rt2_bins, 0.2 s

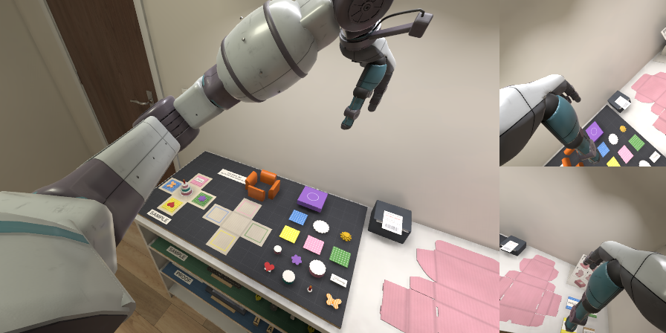R 632 -443 533, 0 0 -100, 100 0 0, 119, tips 21 -14 152, 30 130 154, 6 130 155. L 690 169 504, 0 0 -100, -99 10 0, 80, tips 22 12 152, 22 -122 154, 9 -55 93. Base. Head 39 37. Camera 142 54 723, 62 51 -60, 63 -77 0

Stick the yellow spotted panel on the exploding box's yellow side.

0 128 128 128 128 128 128 0 128 128 128 128 128 128 128 128 128 122 142 120 129 128 84 112 128 123 128 128 133 128 128 128 128 128 128 128 128 128
